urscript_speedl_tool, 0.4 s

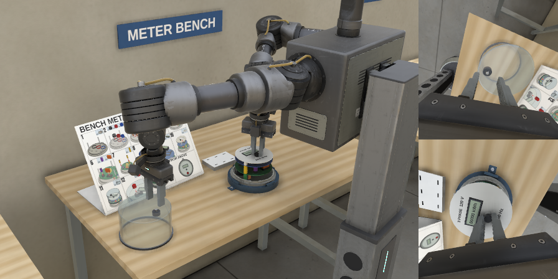R 179 771 1502, 0 100 -1, 92 0 -40, 16. L -146 745 1154, 0 100 0, -72 0 70, 40. Base. Camera 893, 0 43 90, 100 -1 0

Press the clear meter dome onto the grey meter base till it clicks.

speedl(in_tool([-0.001, -0.001, 0.001, 0.00, 0.00, 0.00]), a=5) # right
rq_move(182) # right
speedl(in_tool([0.001, 0.000, 0.004, 0.00, 0.00, 0.00]), a=5) # left
rq_move(162) # left
set_base([0.000, 0.000, 0.000])
